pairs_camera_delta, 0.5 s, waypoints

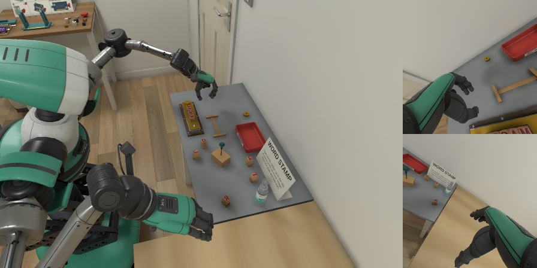R -47 200 556, 1 69 72, 99 -8 6, 96, tips 15 -12 123, 21 106 124, 4 106 125, -13 107 122, -28 104 102. L 20 -166 1111, 0 70 72, -92 28 -27, 37, tips 15 -21 124, 24 -73 125, 6 -73 125, -10 -40 66, -22 -39 59. Camera 765, -1 -69 -72

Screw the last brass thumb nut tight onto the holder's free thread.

R: position x=+0 y=+0 z=+0 | L: position x=+171 y=+34 z=-11 rotation rx=-0.4 ry=+6.6 rz=+6.1 grip=+1 thumb thumb_x=+0 thumb_y=+0 thumb_z=+0 index index_x=+0 index_y=+0 index_z=+0 middle middle_x=+0 middle_y=+0 middle_z=+0 ring ring_x=+0 ring_y=+0 ring_z=+0 little little_x=+0 little_y=+0 little_z=+0
